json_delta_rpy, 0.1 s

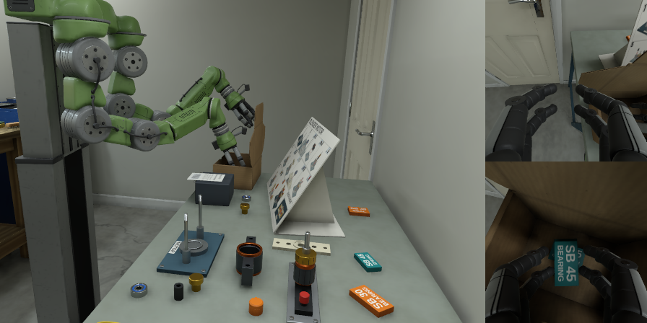R 500 150 54, 44 5 -90, 12 -99 0, 52, tips 18 -34 147, 18 34 146, -18 28 146, -18 -28 146. L 557 341 205, 67 -17 -72, -25 -97 0, 27, tips 18 21 147, 18 -22 147, -18 -22 147, -18 21 146. Base. Camera 474 -1178 432, 3 97 -26, 100 -2 3

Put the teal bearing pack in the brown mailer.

{"right": {"position": {"x": -0.4, "y": 0.3, "z": 2.3}, "middle": {"middle_x": 0.0, "middle_y": 2.4, "middle_z": 0.2}, "ring": {"ring_x": 0.0, "ring_y": -2.4, "ring_z": 0.2}}}
